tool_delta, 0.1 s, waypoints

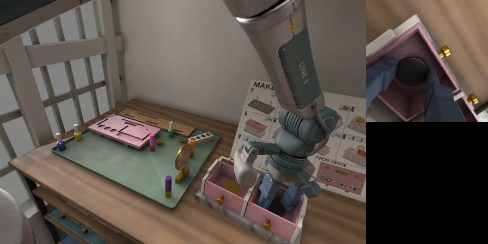R 223 426 342, -10 99 -2, -99 -10 -10, 51. Base. Camera 483, 2 49 87, 100 -4 0

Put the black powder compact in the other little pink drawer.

R500499507502500499491 B500499500
